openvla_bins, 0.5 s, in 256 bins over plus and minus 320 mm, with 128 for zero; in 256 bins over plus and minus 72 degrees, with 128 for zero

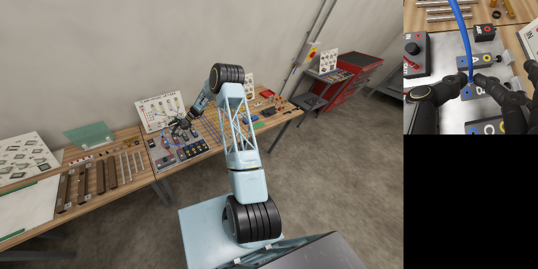R -222 -10 1110, -68 61 41, -27 -73 63, 6, tips 0 -16 175, 30 94 176, 0 13 178, -30 94 176. Base. Head -17 49. Camera 1835, 0 -66 -75

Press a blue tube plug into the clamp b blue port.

128 135 134 128 128 128 0 128 128 128 128 128 128 128 128 128 128 128 128 128 128 128 128 128
